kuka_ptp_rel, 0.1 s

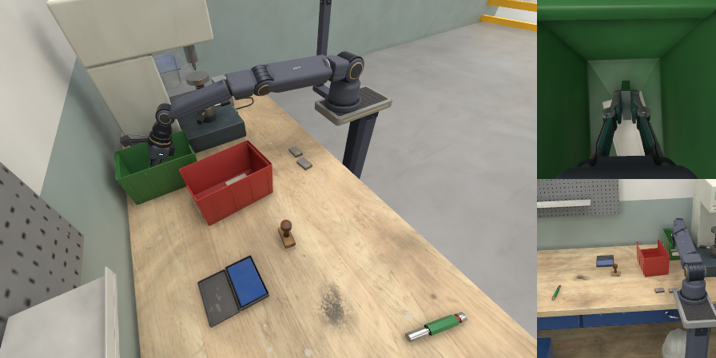R joints -1 80 -29 26 33 47 166, 839 -61 45, 50 -4 -86, 0 -100 5, 11. Camera 710 666 596, -26 -65 -71, -90 44 -7

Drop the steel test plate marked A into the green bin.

GRIP(33.6)
